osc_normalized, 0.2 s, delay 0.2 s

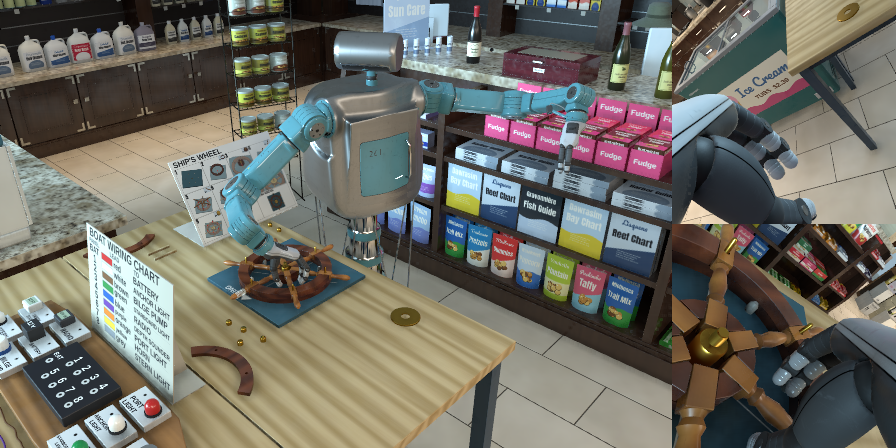R 317 -477 43, 8 3 -100, 29 96 5, 47, tips 15 16 124, 22 78 126, 4 78 126. L 539 379 264, 0 0 -100, -59 81 0, 30, tips 15 -24 124, 21 -69 125, 4 -70 125. Base. Camera 1634 -1116 991, -76 46 -47, 53 85 -3

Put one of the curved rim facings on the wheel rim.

[-0.010, -0.012, 0.141, 0.000, 0.000, -0.014, 0.03, 0.000, 0.000, 0.000, 0.000, 0.000, 0.000, 0.000, 0.000, 0.000, 0.000, 0.000, 0.000, 0.000, 0.000, 0.000, 0.36, 0.000, 0.000, 0.000, 0.000, 0.000, 0.000, 0.000, 0.000, 0.000, 0.000, 0.000, 0.000]
